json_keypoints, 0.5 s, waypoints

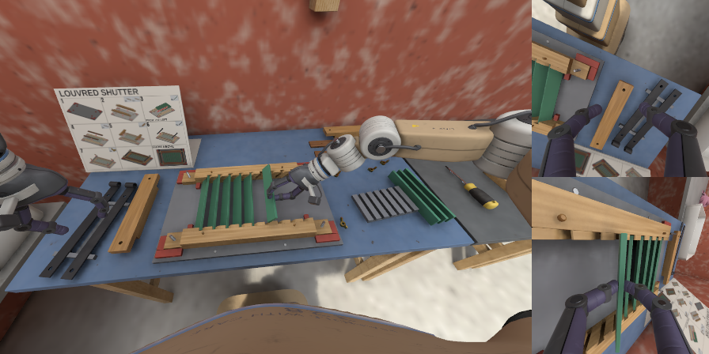R 397 -62 82, 3 71 -71, 1 71 71, 1, tips 0 -9 145, 0 9 146. L 307 361 188, 0 0 -100, -43 90 0, 53, tips 0 35 146, 0 -35 146. Base. Camera 97 -7 531, 64 -7 -76, -10 -99 0
{"right": {"points": [393.8, -146.2, 167.4, 397.4, -69.1, 74.9, 397.5, -54.1, 89.9], "thumb": [0.0, -8.8, 145.3], "index": [0.0, 9.1, 146.3]}, "left": {"points": [307.5, 361.4, 307.7, 291.4, 394.2, 187.6, 322.9, 327.9, 187.8], "thumb": [0.0, 35.3, 146.3], "index": [0.0, -34.7, 146.2]}, "base": [0.0, 0.0, 0.000]}

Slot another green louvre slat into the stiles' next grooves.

{"right": {"points": [394.6, -149.3, 155.9, 398.4, -68.7, 66.5, 398.5, -55.0, 81.1], "thumb": [0.0, 13.0, 132.3], "index": [0.0, -25.9, 123.4]}, "left": {"points": [307.5, 360.6, 308.0, 291.2, 393.8, 187.9, 323.1, 326.6, 188.0], "thumb": [0.0, 35.7, 145.4], "index": [0.0, -35.7, 146.2]}, "base": [-0.1, 0.1, 0.001]}
